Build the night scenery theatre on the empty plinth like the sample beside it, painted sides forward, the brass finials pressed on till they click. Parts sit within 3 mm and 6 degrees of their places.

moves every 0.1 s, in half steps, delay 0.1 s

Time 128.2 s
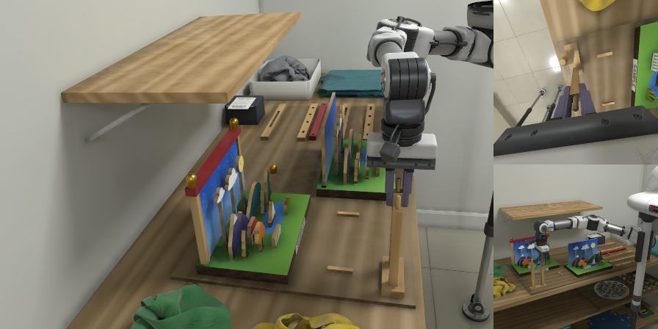C527 R560615430498600498403499525015e580564520

R501468503
R505446521
R511430545
R518432571
R523446588
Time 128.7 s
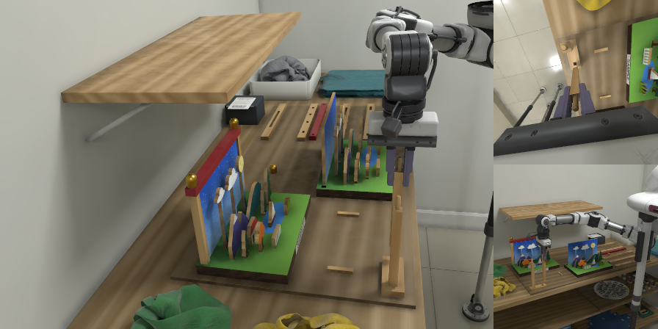C527 R562602437498600498403498525015e577555530

R525458599
R527466604
R527472604
R527478604
R526480606
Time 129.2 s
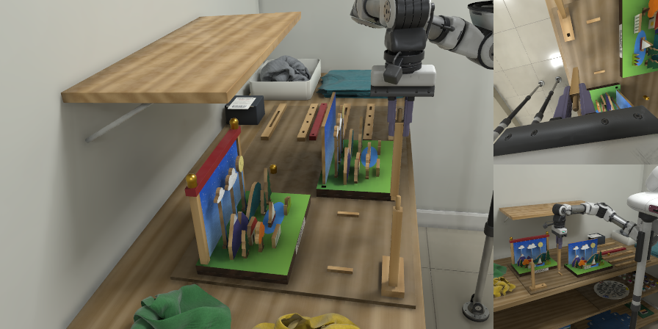C527 R569593464498600498403498525015e573547558

R526482606
R528486607
R527488609
R526490608
R526492608e526512602
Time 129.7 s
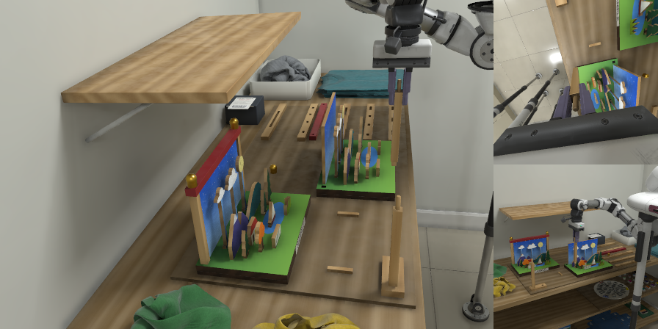C527 R576589493498600498403498525015e578545587

R524492607
R524494607
R521496608
R521498608
R516500611
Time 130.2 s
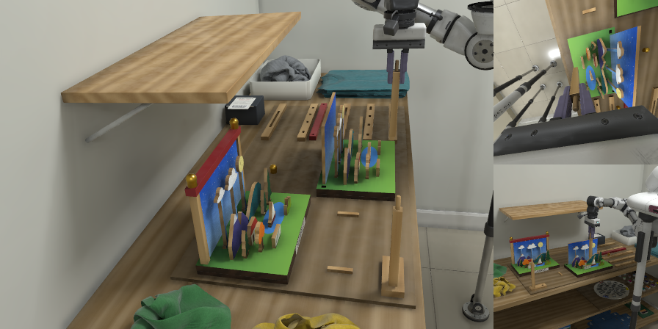C527 R582588523498600499403498525015e589550615

R512500611e573526596
R505502611e587518593
R495504609e597510583
R476506602e594506568
R454508594e583494546
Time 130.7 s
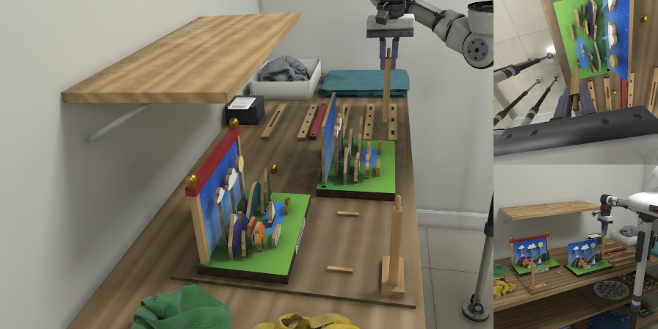C527 R583588553499600499403499525015e612555638

R429510576e547498524
R412514557
R403520541
R405526531e475502488
R428534520e487486489
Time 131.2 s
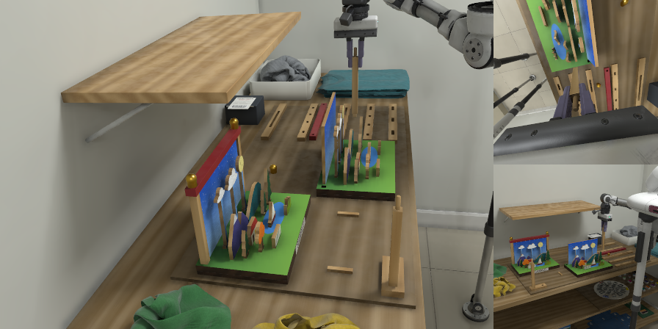C527 R562592570500600499403500525015e615557640

R456540509e491496495
R478554502
R492564499
R499552497
R501532498
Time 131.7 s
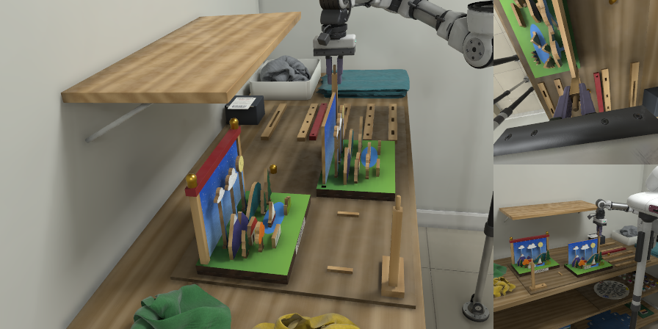C527 R553606572499600500403499525015e613560641

R501516498
R500504500
hold
hold
hold
R499504497
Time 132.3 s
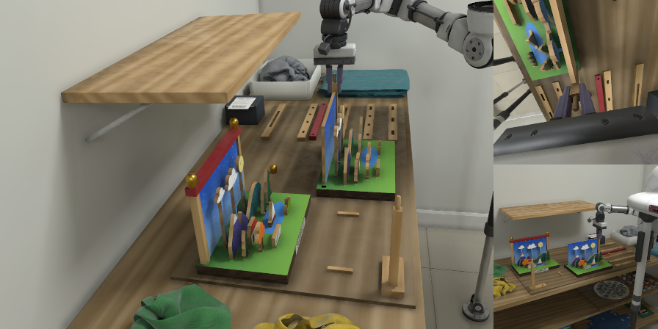C527 R553609572499600500403499525015e613561641

R500510496
R499510497
R500508500
R500506500
R500508500
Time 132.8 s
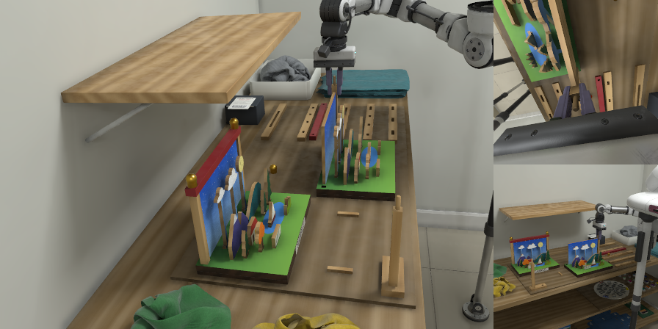C527 R553611572499600500403499525015e613562641

R500514500
R500518500
R500512500
hold
hold
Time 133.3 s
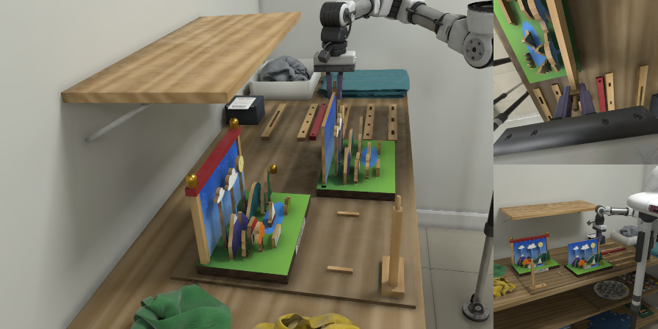C527 R553614572499600500403499525015e612563641

R500500500500500500510
R500500500500500500508
hold
hold
R500492500
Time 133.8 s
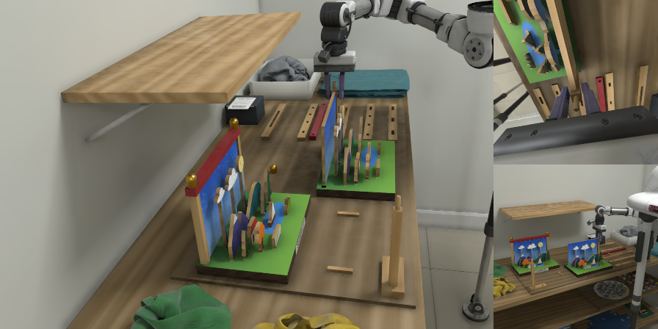C527 R553614572499600500403499525023e612563641

R500478500
R500460500
R500440500
R500434487
R500442466
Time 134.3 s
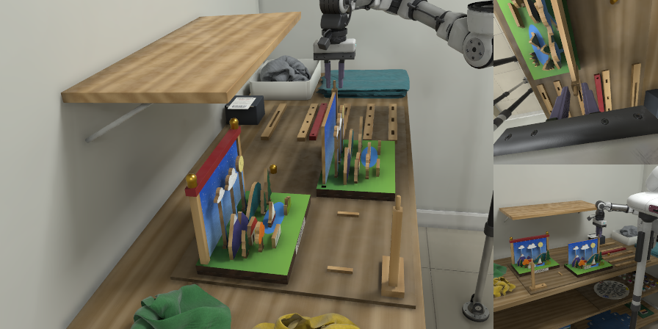C527 R553602571498600500403499525023e612557639

R500456438500500500510
R501466413498500499500
R500472397496500500513
R500478393496500500500
R502484394496500500500
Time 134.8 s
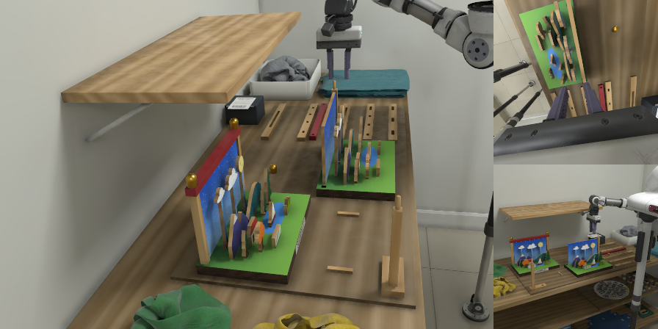C527 R553592547498600497403499525036e599549626

R502488394495500502500
R502490392493500502500e437512434
R500490391493500502500e436522431
R500494391493500502500
R500494391492500503500
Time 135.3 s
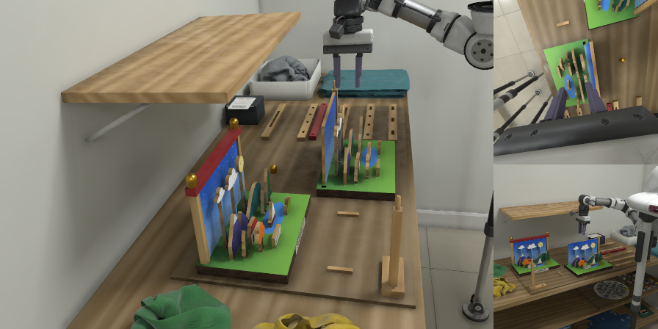C527 R554589517497600492403499525036e584549607

R502494392492500503500e456508419
R502496392493500502500e453524416
R500500391493500502500e462516413
R500500391492500503500
R502500392492500503500
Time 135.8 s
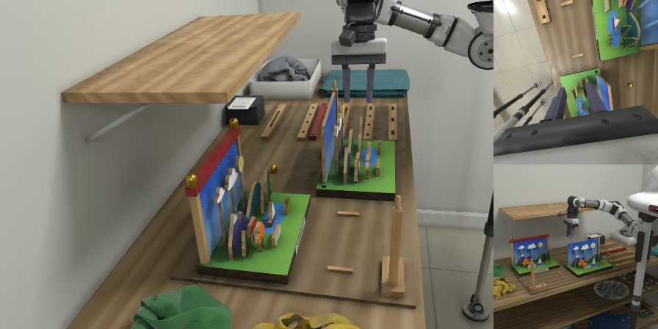C527 R555588487495599485403499525036e574551583

R502500392493500502500
R500502391493500502500
R500504391492500503500
R500504391492500503500
R502506394493500502500
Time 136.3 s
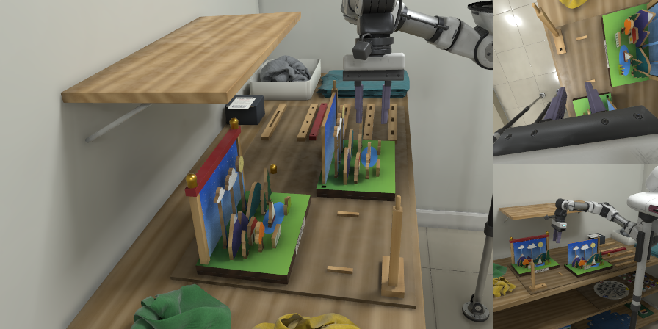C527 R555589457494598479403499525036e572551557

R500508393493500502500
R500512393495500502500
R500514391495500502500
R502518394495500502500
R500524404495500502500
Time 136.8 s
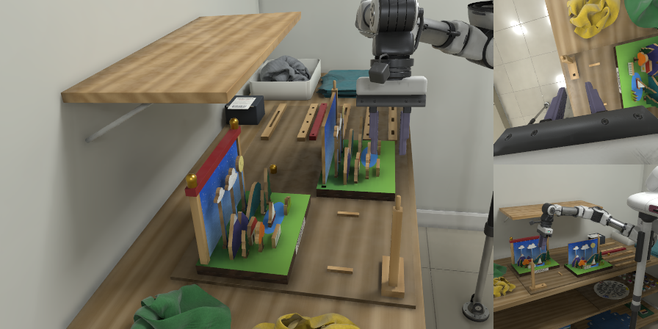C527 R556592428493596475403499525036e577555530

R499530418
R500530444
R499528474
R498520493
hold
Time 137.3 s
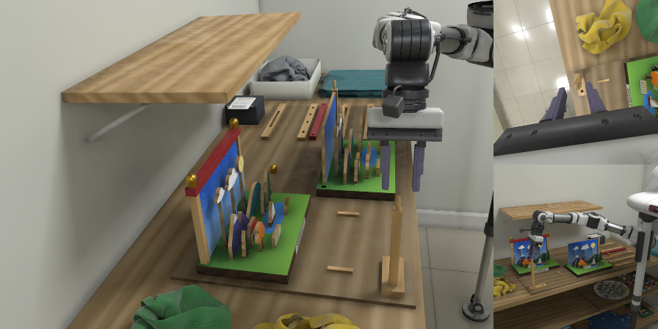C527 R556599415492596473403499525036e583560517

hold
hold
R497526501
R496552500
R496564500499500502500
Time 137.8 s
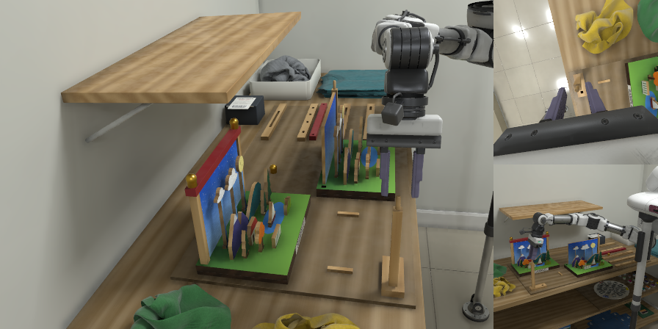C527 R556604415492596473403499525036e581563518

R499560502499498502489
R502542501
R500522500
R500508500
hold
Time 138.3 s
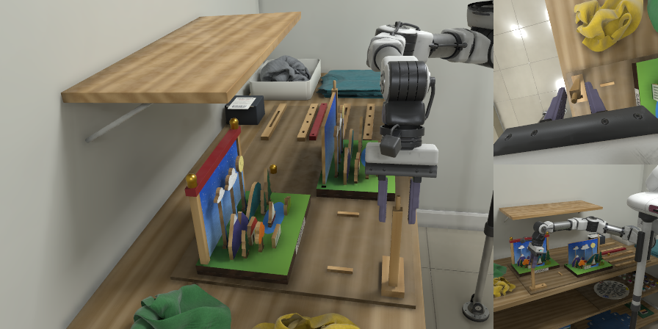C527 R556614415491596473403498524027e579567520

R500500500500500500473
hold
hold
hold
R500498500
R500486500
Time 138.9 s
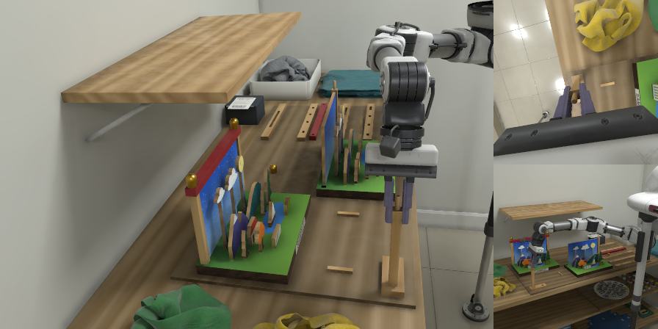C527 R556614415492596473403498524015e579567520

R499470504
R494452521
R490438543
R485442567
R480456587
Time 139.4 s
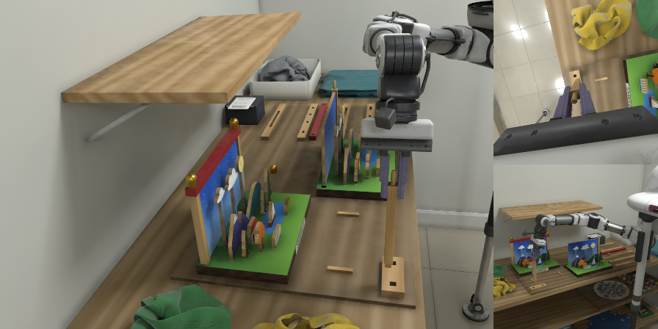C527 R554601424491596473403498524015e577560528

R477470596
R477478600
R476484602
R476488602
R476492602
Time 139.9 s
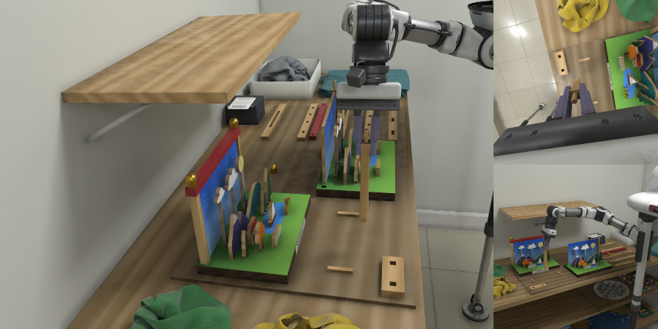C527 R547596451491596473403498524015e570556555

R478496603
R478500603e498510591
R477504600501502498500
R477508600
R477510600
